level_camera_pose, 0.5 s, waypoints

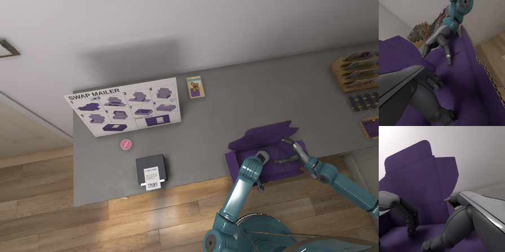R 403 987 263, -89 44 10, -4 -29 95, 82, tips 19 -2 124, 21 96 125, 4 95 125. L 301 995 212, -6 99 9, -76 1 -65, 63, tips 15 -7 124, 21 -85 125, 4 -86 125. Base. Camera 1812, 0 93 36, 100 0 0
R601747316411544510496471595082t500500500i500500500m500500500 L575749303494599509424501435063t500500500i500500500m500500500 B500500500

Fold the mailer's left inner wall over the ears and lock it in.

R600750316410542512496464593081t495500500i500498501 L575743303493599508424500435066t501499500i501494500
